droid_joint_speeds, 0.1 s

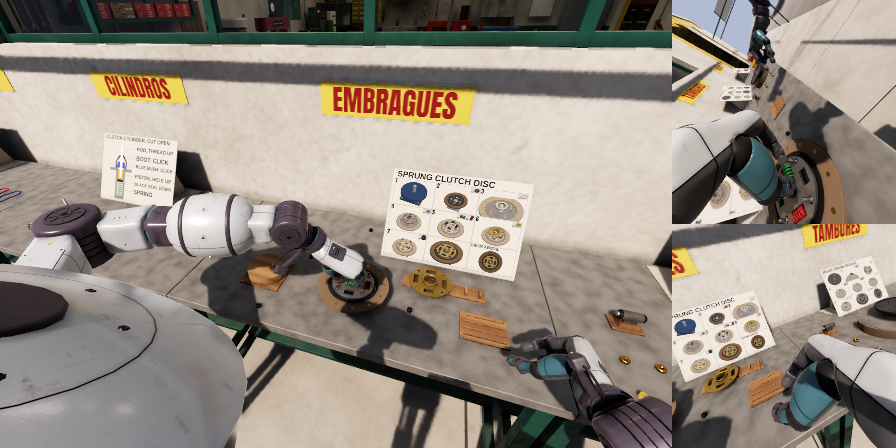R joints 144 114 -116 138 50 -44 96, 548 -451 127, 47 52 -71, 74 -67 0, 15, tips 21 33 153, 23 83 155, 9 54 93. L joints 121 38 -92 112 82 -45 -27, 699 -60 104, 42 -5 -91, 10 99 -1, 10, tips 21 -36 153, 24 -78 155, 9 -54 81. Torso joints 368. Base. Camera 113 -175 704, 80 20 -57, 23 -97 -2

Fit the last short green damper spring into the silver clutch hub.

[0.01, 0.00, 0.01, 0.03, -0.01, -0.02, 0.01, 0.87, 0.000, 0.000, 0.000, 0.000, 0.000, 0.000, 0.000, 0.000, 0.000, -0.09, 0.02, -0.03, 0.02, -0.11, 0.06, 0.01, 1.00, 0.000, 0.000, 0.000, 0.000, 0.000, 0.000, 0.000, 0.000, 0.000, 0.000, 0.000, 0.000, 0.00]
